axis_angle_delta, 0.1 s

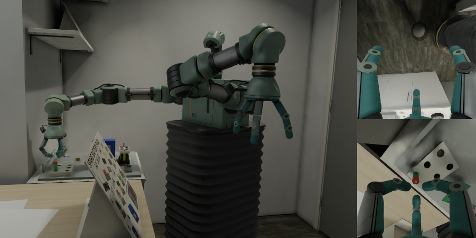R 623 -393 101, -1 0 -100, -99 13 1, 26, tips 0 -21 133, 19 11 132, -18 11 133. L 331 501 333, 0 0 -100, 0 -100 0, 142, tips 0 82 147, 71 -41 147, -71 -41 147. Base. Camera 971 996 470, -59 -79 -13, -80 60 3

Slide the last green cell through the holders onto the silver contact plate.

right position: 0.3 -0.1 -0.7; rotation: -0.34 -0.94 -0.06 0.4; gripper: 2.6; thumb: 0.0 0.0 0.0; index: 0.0 0.0 0.0; middle: 0.0 0.0 0.0
left position: -0.1 0.0 0.0; rotation: 0.46 -0.88 0.10 0.1
base: 0.0 0.0 0.0
